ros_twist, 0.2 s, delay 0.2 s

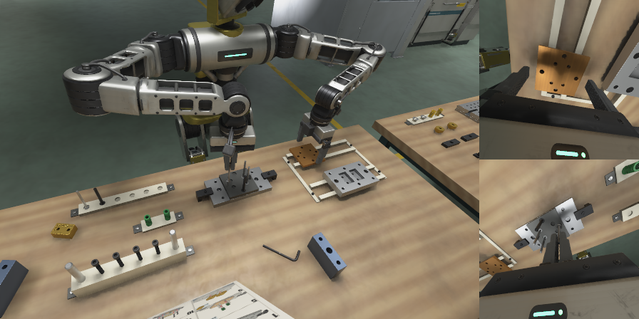R 380 -125 127, -1 0 -100, -28 -96 1, 5. L 338 206 49, 0 0 -100, 100 -3 0, 110. Base. Camera 813 -338 627, -62 35 -70, 42 90 8

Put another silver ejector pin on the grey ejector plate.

right_twist: {linear: {x: 0.002, y: 0.006, z: -0.028}, angular: {x: 0.00, y: 0.00, z: 0.00}}
right_gripper: {position: 0.000}
left_twist: {linear: {x: 0.000, y: 0.000, z: 0.000}, angular: {x: 0.00, y: 0.00, z: 0.00}}
left_gripper: {position: 0.110}
cmd_vel: {linear: {x: 0.000, y: 0.000}, angular: {z: 0.00}}
